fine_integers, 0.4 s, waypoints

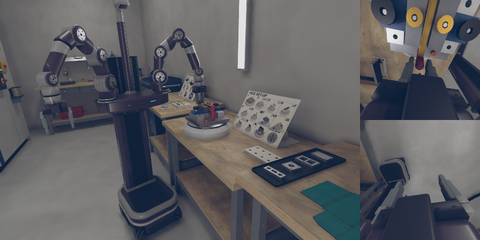R 269 -479 255, 0 0 -100, 0 -100 0, 94. L 189 434 205, 1 2 -100, -21 -98 -2, 32. Base. Camera 1330 -496 537, -80 52 -30, 56 83 -6
26890,-47932,25455,-31403,-1,21,9400,18950,43356,20460,-31082,3252,-53,3195,0,0,0

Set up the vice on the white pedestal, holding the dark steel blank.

26912,-47892,25479,-31403,-1,38,9400,18931,43463,22989,-31082,3259,-45,3194,-3,-6,1
